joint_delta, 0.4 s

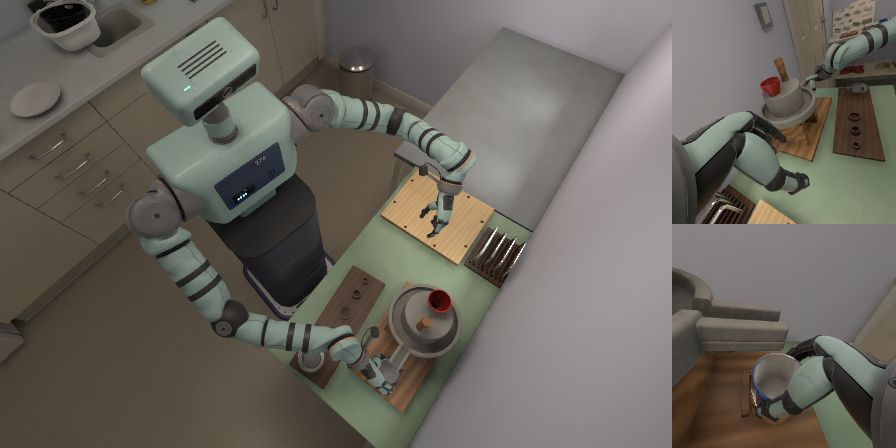R joints 53 16 -49 58 30 -53 106, 645 -36 850, 22 48 -85, 91 -41 0, 64, tips 13 2 105, 18 78 105, 4 78 105. L joints 21 57 0 103 117 -95 28, 445 305 1022, -21 -35 -91, -86 51 0, 34, tips 13 -7 104, 13 -71 105, 6 -36 62. Torso joints 305. Base. Camera 596 -139 1876, -35 27 -90, 67 74 -4

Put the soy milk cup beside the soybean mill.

R501498499495498503500510t500494500i500506500m500506500 L500500500500500500500501t500500500i500500500m500500500 B500500500
